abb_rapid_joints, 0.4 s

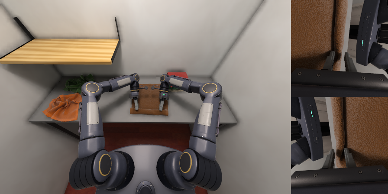R joints 17 69 40 69 -27 103 -49, 429 -115 835, -75 17 -64, 64 -3 -77, 26. L joints 10 75 43 63 -29 106 -48, 435 64 835, -76 -10 -64, -64 3 76, 26. Torso joints 461. Base. Head 0 52. Camera 49 0 1467, 61 0 -79, 0 -100 0
T_ROB_R: MoveAbsJ [16.9,69.3,40.3,68.6,-27.3,103.1,-49.4], vmax, fine, tool0;
T_ROB_R: g_MoveTo 25.7;
T_ROB_L: MoveAbsJ [9.9,74.8,42.8,62.6,-29.4,106.1,-47.9], vmax, fine, tool0;
T_ROB_L: g_MoveTo 26.2;
Set_torso [460.8];
Set_base [0.0,0.0,0.0];
Set_head [0.0,52.0];

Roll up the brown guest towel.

T_ROB_R: MoveAbsJ [16.5,64.6,41.9,70.8,-29.9,99.1,-49.6], vmax, fine, tool0;
T_ROB_L: MoveAbsJ [9.4,70.2,43.8,64.7,-31.8,102.2,-48.5], vmax, fine, tool0;
Set_base [0.0,-0.1,0.0];
Set_head [0.1,51.9];
